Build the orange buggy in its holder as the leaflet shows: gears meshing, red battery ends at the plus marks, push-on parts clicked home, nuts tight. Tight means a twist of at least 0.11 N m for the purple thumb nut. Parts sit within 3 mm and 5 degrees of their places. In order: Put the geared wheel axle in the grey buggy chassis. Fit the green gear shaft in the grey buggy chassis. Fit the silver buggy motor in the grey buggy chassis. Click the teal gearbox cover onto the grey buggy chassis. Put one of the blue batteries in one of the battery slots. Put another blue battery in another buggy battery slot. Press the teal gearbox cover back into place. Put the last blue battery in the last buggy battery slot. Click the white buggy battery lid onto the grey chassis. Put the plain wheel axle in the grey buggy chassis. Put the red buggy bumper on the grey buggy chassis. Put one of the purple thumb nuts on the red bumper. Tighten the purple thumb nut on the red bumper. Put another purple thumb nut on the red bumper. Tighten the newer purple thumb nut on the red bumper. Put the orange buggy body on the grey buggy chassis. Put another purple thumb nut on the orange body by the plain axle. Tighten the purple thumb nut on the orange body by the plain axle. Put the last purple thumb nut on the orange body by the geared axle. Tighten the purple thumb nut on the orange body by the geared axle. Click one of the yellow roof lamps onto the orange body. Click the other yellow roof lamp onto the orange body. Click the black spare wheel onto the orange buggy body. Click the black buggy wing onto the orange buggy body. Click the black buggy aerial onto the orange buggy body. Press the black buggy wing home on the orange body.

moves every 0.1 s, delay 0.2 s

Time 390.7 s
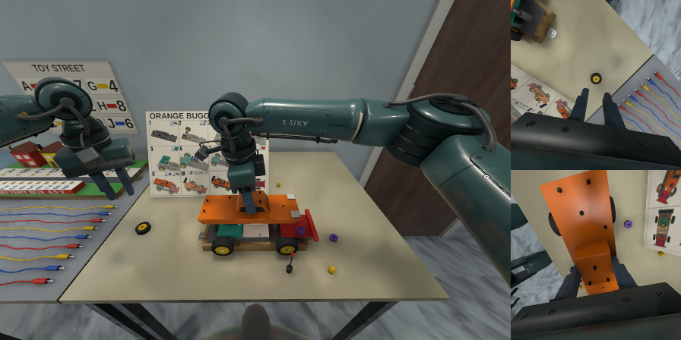C535 R495578322516599500499500600053e559524308 L419571325500600500410500456027e373534268 E500535

hold
hold
R501500500
hold
R501503500501500500500
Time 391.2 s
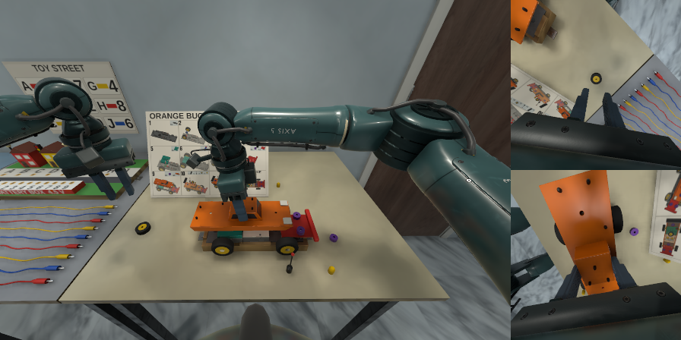C535 R493581322516599499499501600053e558526308 L419571324500600500410500456027e373534268 E500535

R501507500
R501510500501500500500
R501510500
R501509500
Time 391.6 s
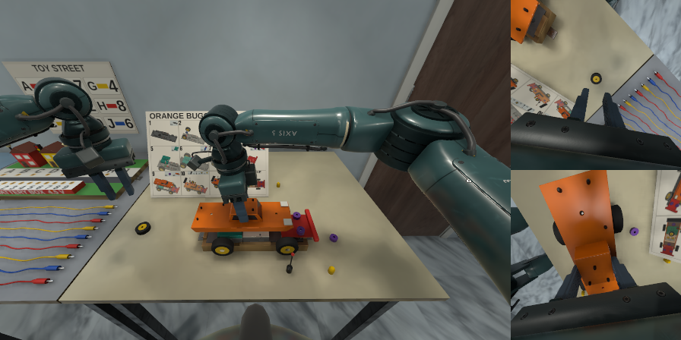C535 R494583322516599500499500600053e558527308 L419571324500600500410500456027e373534268 E500535

R500509500
R500507500
R500504500
R500502500
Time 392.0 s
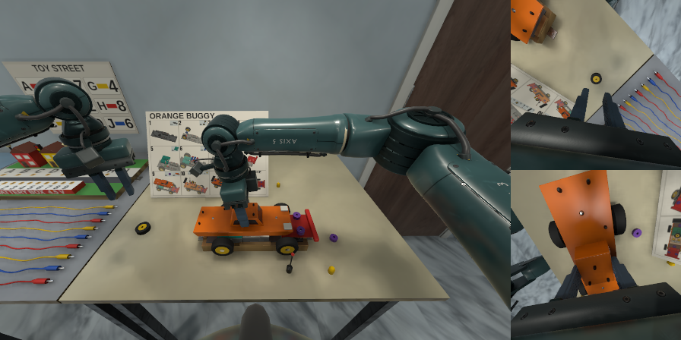C535 R494587322516599500499500600053e559529308 L419571324500600500410500456027e373534268 E500535

hold
hold
R501500500500500500512
hold
